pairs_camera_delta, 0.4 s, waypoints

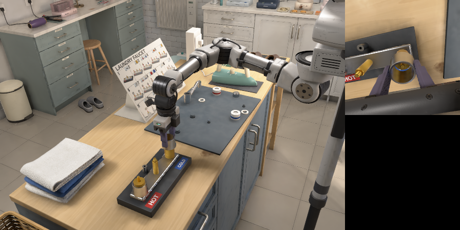R -15 92 1177, 6 84 54, 47 -50 73, 46. Base. Camera 838, -5 -84 -54

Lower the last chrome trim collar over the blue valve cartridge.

position x=+0 y=+4 z=+2 grip=-10 | base forward=+0 left=+0 turn_left=+0.0
